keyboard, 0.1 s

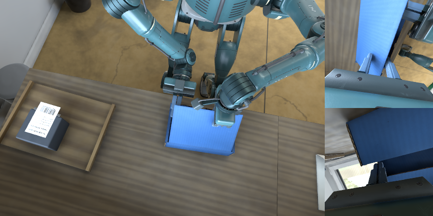R 58 732 258, -20 21 -96, 98 -5 -21, 2. L 187 674 228, 0 100 1, 12 -1 99, 37. Base. Camera 828, 2 93 36, 100 -2 0

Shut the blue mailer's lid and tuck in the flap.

R> x2 L> x2
